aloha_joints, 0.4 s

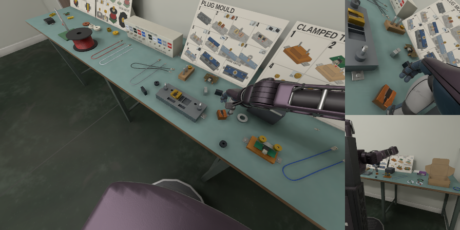R joints 106 36 -121 115 53 -46 72, 497 -46 71, 0 0 -100, 89 45 0, 55, tips 12 6 104, 20 73 105, 5 74 105, -9 34 56, -18 33 50. Torso joints 591. Base. Camera 116 26 499, 51 22 -83, 40 -92 0
[1.844, 0.624, -2.118, 2.014, 0.930, -0.798, 1.258, 0.68, 0.012, 0.006, 0.104, 0.020, 0.073, 0.105, 0.005, 0.074, 0.105, -0.009, 0.034, 0.056, -0.018, 0.033, 0.050, 0.591, 0.000, 0.000, 0.000]

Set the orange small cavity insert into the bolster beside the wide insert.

[1.731, 0.615, -2.114, 1.988, 0.799, -0.798, 1.311, 0.63, 0.012, 0.008, 0.104, 0.020, 0.071, 0.105, 0.005, 0.071, 0.105, -0.009, 0.035, 0.056, -0.017, 0.033, 0.050, 0.591, 0.000, 0.000, 0.000]
